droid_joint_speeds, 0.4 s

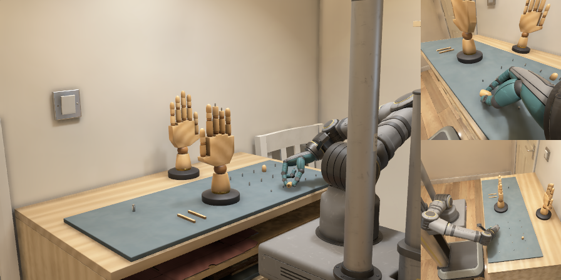R joints -78 -66 -109 99 -11 66 -42, 369 -169 35, -27 60 -75, 92 38 -3, 4, tips 13 27 105, 13 51 106, 6 36 57. Torso joints 514. Base. Camera -518 925 474, 73 -65 -21, -67 -75 -3

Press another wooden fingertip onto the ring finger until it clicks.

[0.28, 0.59, 0.24, 0.43, -0.12, -0.50, 0.25, 1.00, 0.000, 0.000, 0.000, 0.000, 0.000, 0.000, 0.000, 0.000, 0.000, 0.000, 0.000, 0.000, 0.000]
